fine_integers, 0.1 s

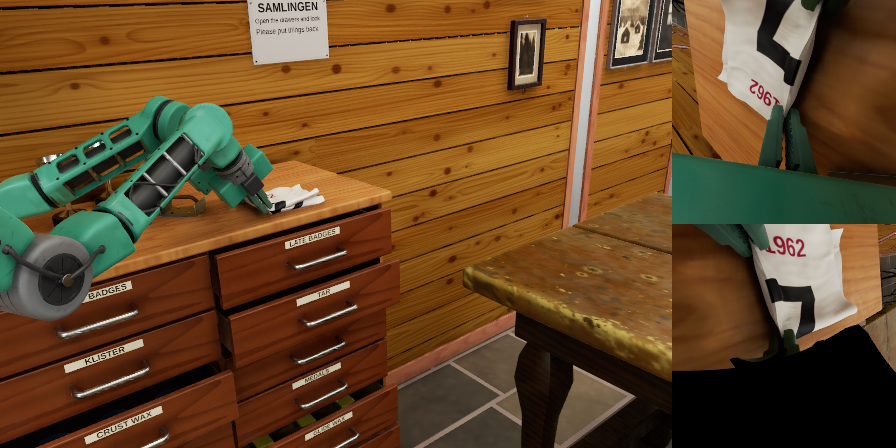R 539 14 961, 57 21 -79, 82 -11 56, 4. L 548 114 959, 60 -3 -80, -80 5 -60, 7. Base. Camera -17 -904 1309, 59 73 -34, 77 -64 -5
53898,1368,96131,19882,19034,8579,375,54804,11396,95894,-18002,19084,-6318,654,0,0,0

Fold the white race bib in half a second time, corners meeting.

53617,1342,96832,19884,19043,8571,2578,54445,11434,96594,-18002,19085,-6309,2555,0,-1,2
